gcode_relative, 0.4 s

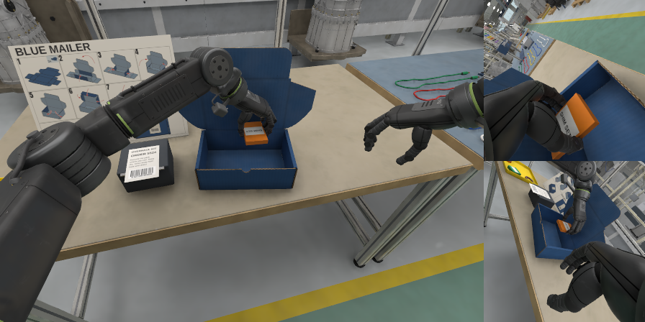R 448 -269 186, 4 4 -100, 64 77 5, 43, tips 13 11 104, 18 67 105, 3 67 105, -10 68 102, -23 70 92. L 598 -35 117, 11 2 -99, -15 99 0, 50, tips 12 -6 105, 18 -69 106, 3 -69 105, -10 -69 102, -23 -65 92. Base. Head 0 45. Camera 135 -2 475, 71 0 -71, 0 -100 0

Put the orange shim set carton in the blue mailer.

T1 G91 G1 X0.0 Y0.0 Z0.0 A0.0 B0.0 C0.0 S43.6
T2 G91 G1 X0.8 Y-4.6 Z-59.2 A0.0 B0.0 C-0.4 S35.4
